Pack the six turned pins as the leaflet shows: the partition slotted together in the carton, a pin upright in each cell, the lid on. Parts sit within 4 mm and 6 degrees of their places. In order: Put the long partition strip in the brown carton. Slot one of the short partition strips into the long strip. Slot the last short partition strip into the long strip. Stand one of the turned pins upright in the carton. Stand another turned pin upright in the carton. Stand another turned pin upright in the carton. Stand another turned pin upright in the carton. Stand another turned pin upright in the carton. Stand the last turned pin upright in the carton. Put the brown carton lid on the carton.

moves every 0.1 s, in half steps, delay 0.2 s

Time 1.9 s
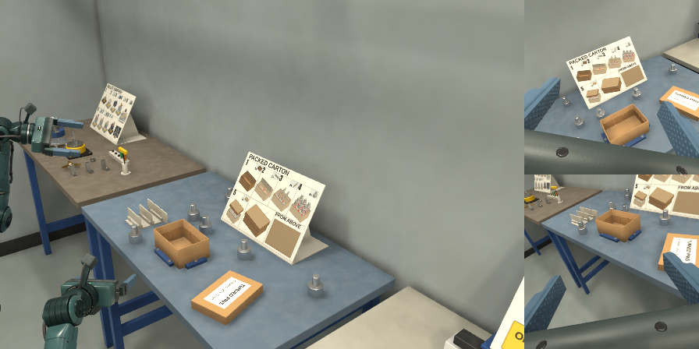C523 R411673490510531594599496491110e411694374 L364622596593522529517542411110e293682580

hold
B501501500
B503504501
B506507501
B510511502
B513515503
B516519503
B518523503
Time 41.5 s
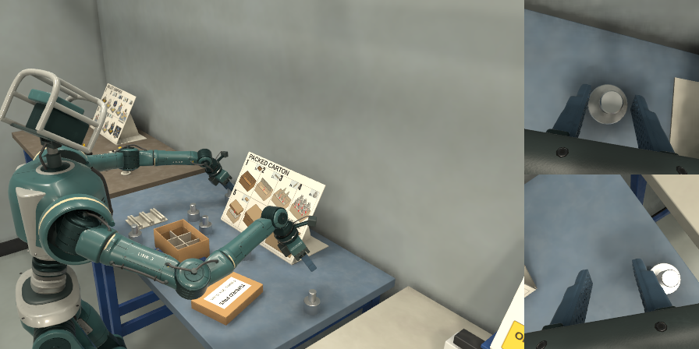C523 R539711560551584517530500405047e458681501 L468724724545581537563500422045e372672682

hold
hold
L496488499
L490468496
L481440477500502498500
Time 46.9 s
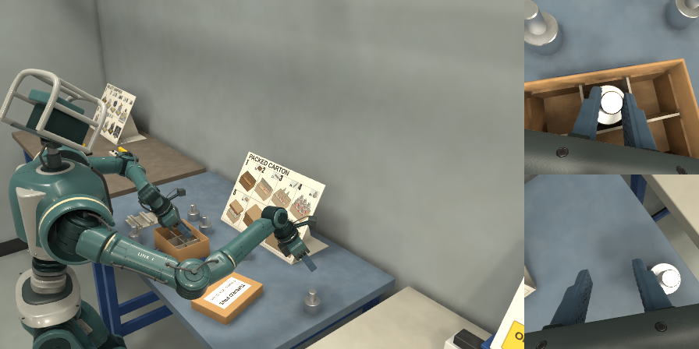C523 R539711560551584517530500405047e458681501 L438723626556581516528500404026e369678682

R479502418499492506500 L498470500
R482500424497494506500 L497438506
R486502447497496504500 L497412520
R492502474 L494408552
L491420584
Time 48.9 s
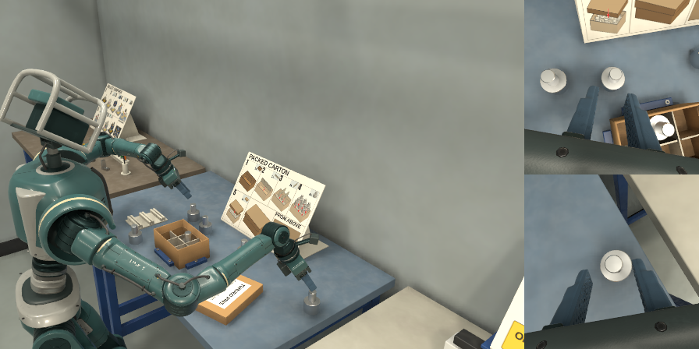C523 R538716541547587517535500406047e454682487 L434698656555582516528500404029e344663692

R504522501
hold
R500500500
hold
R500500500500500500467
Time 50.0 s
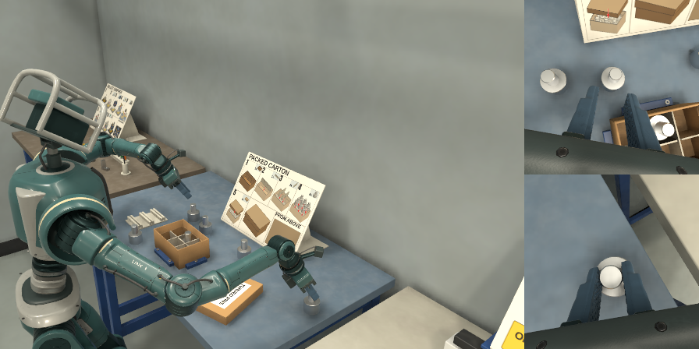C523 R541726542547586518536500407024e454685490 L434698656555582516528500404029e344663692

R498480502
R489458506
R464432525500498498500
R431420539500496498500
R408430556500492498500
R397446562500490500500
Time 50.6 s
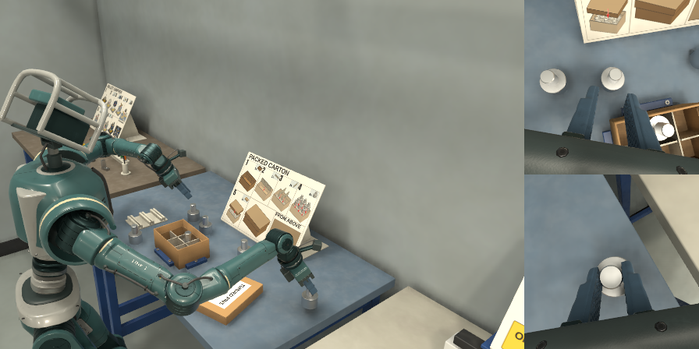C523 R538719544546587518536500407023e454683488 L434698656555582516528500404029e344663692

R390462567502488500500
R388468565502486500500
R386472567500486500500
R388476569500486498500
R387478571502486498500
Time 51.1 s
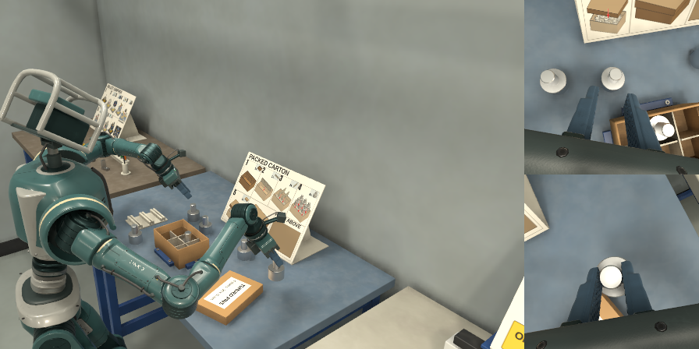C523 R512707560544587522545500411023e453683485 L434698656555582516528500404029e344663692

R385482571502486500500
R383484570500486500500
R386488569500488500500
R385490571502488500500e513502567
R383492570502486500500e522474566
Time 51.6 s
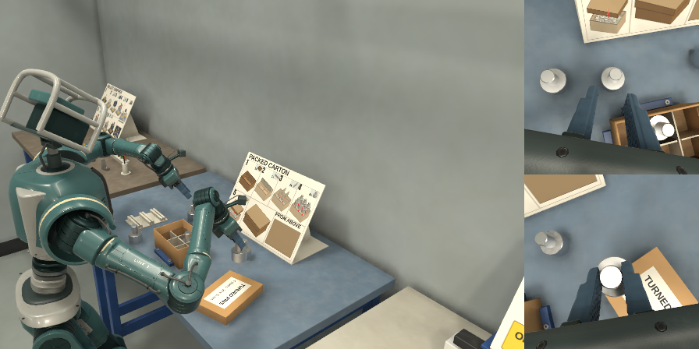C523 R485703576542587527554500416023e455686494 L434698656555582516528500404029e344663692

R383494570502486500500e525456571
R384498566500486500500e524446577
R388502565500488500500e516444588
R397504560500490500500e508448590
R419502548e499458579
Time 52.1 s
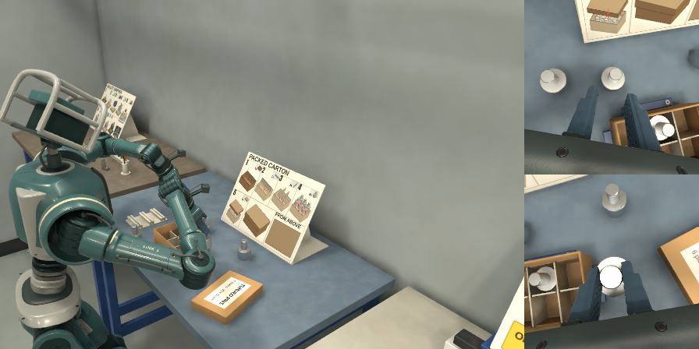C523 R455702594539587532564500423023e460679513 L434698656555582516528500404029e344663692

R444502532e495476558
R473498514
R491498505
R500496500
hold
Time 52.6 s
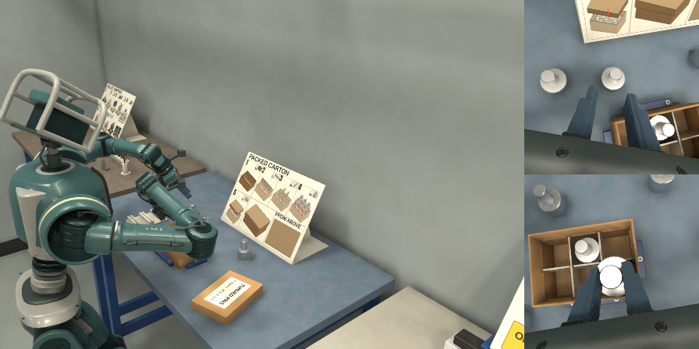C523 R434703606537587534568500427023e460671531 L434698656555582516528500404029e344662692

R498498498
R499506496500498500500
R499516496
R501526496
R500532498
R500532498
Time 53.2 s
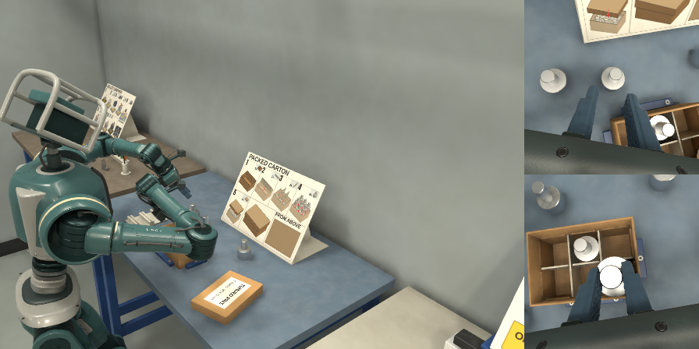C523 R434705606536587534568500427023e460672530 L434698656555582516528500404029e344663692

R498532500
R498534500500500502500
R498534500
R498536498
R498536500
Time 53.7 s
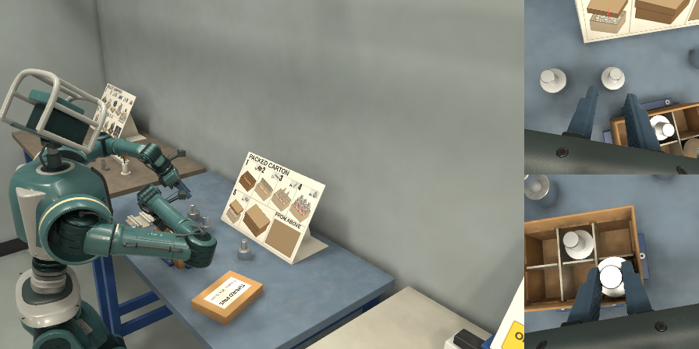C523 R434715606536587534568500427023e459677528 L434698656555582516528500404029e344662692

R498536498
R498530500
R498516498
hold
hold
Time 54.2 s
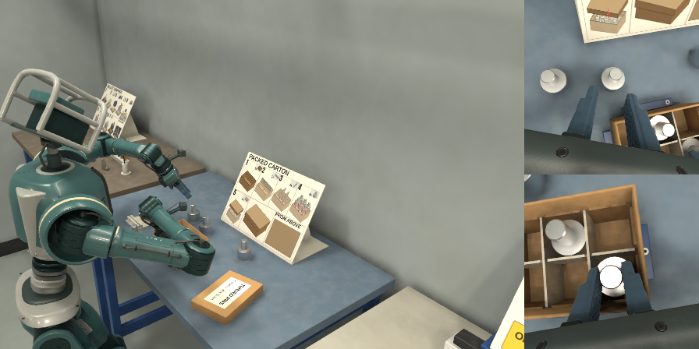C523 R434725606536587534568500427023e458682526 L434698656555582516528500404029e344662692

R500498500500500500500
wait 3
R500496500
L500500500
hold
hold
R498496500500500500510
R500500500500500500506
hold
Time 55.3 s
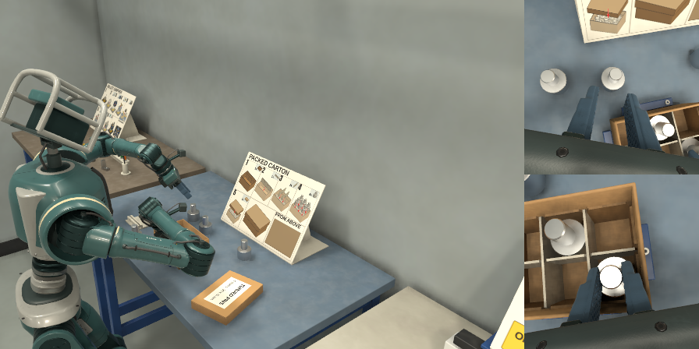C523 R434725606536587534568500427023e458682526 L434698656555582516528500404029e344663692

hold
hold
R498492500
R498474498
R500446500
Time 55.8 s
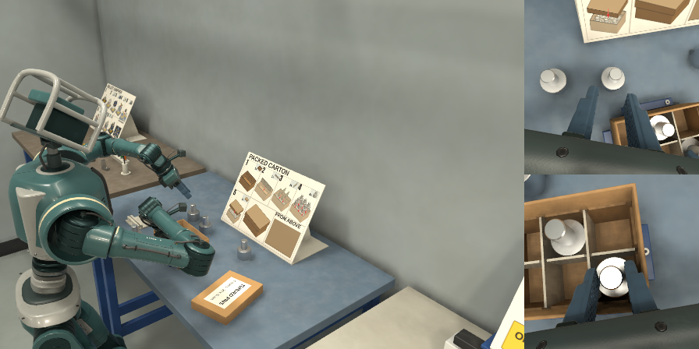C523 R434725606536587534568500427029e458682526 L434698656555582516528500404029e344663692

R502420500
R500418500
R498434500
R500460500
hold
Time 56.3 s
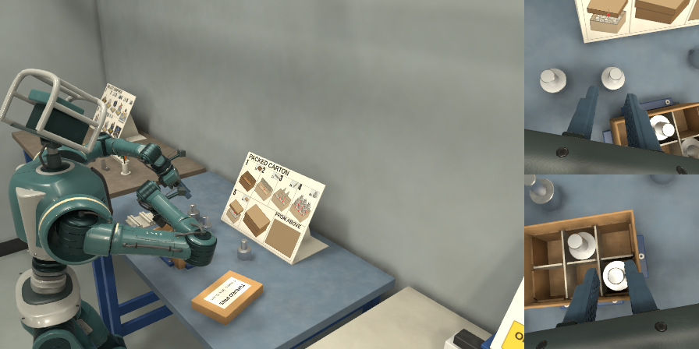C523 R434708606536587534568500427029e459675529 L434698656555582516528500404029e344663692

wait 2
R500500500
hold
B500497501
B499493503
B498488506
